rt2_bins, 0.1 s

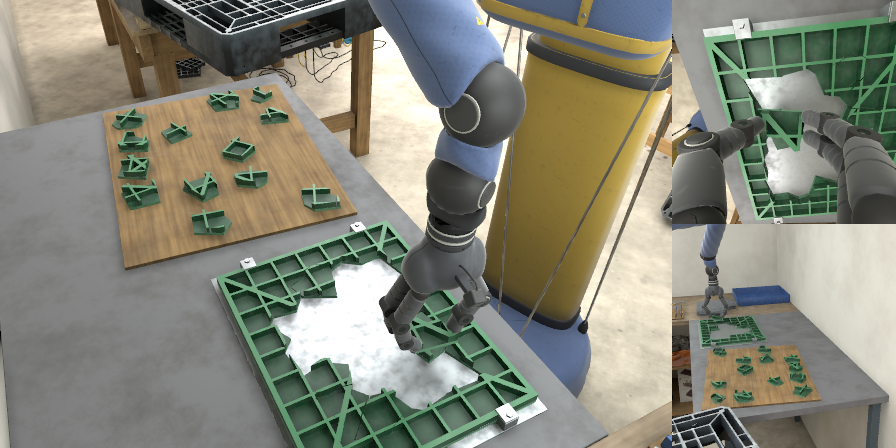R 723 159 88, 1 -2 -100, 87 -50 1, 49, tips 0 -37 176, 15 32 178, -15 37 178. Base. Camera 1216 430 754, -55 -52 -65, -68 73 0

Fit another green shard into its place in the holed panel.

0 125 138 125 128 128 135 197 128 128 128 128 128 128 128 128 128 128 128 128
